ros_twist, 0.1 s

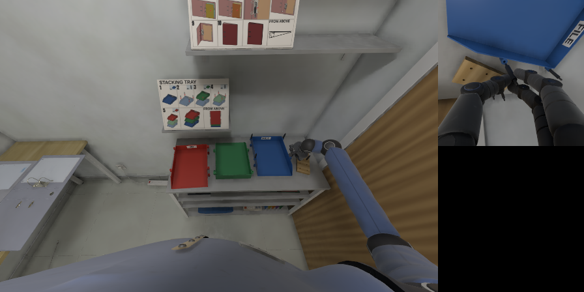R 829 -443 129, 48 -14 -87, 81 46 37, 0, tips 0 -11 176, 15 14 179, -15 3 175. Base. Camera 131 3 980, 62 10 -78, 15 -99 -1

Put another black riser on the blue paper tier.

twist: {linear: {x: -0.004, y: -0.003, z: -0.026}, angular: {x: 0.00, y: 0.00, z: 0.00}}
gripper: {position: 0.000}
thumb: {thumb_x: 0.000, thumb_y: 0.000, thumb_z: 0.000}
index: {index_x: 0.000, index_y: -0.009, index_z: -0.009}
middle: {middle_x: 0.000, middle_y: 0.000, middle_z: 0.000}
cmd_vel: {linear: {x: 0.000, y: 0.000}, angular: {z: 0.00}}
